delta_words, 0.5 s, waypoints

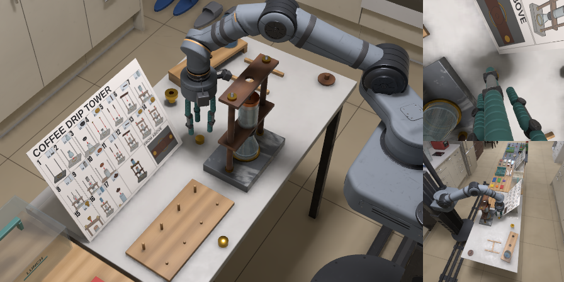R -34 1297 1224, 0 100 -1, -95 0 32, 48. Base. Camera 1369, 0 74 67, 100 0 0

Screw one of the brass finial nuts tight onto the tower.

R right 1 down 58 away 2 ccw 1
